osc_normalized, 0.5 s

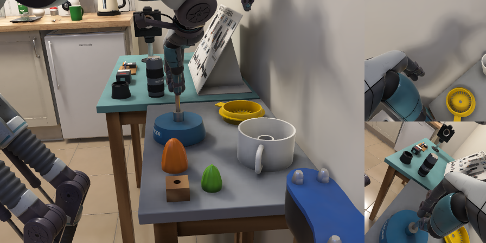R 539 -91 139, -1 6 -100, -27 96 6, 0, tips 22 48 152, 34 67 154, 9 65 154. L 637 88 312, 0 0 -100, -100 0 0, 119, tips 22 14 152, 30 -130 154, 6 -130 154. Camera 678 -904 399, -14 91 -40, 99 14 -4

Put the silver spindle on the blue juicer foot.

[0.005, -0.002, -0.055, 0.000, 0.000, 0.000, 1.00, 0.000, 0.000, 0.000, 0.000, 0.000, 0.000, 0.000, 0.000, 0.000, 0.000, 0.000, 0.000, 0.000, 0.000, 0.000, -1.00, 0.000, 0.000, 0.000, 0.000, 0.000, 0.000, 0.000, 0.000, 0.000]
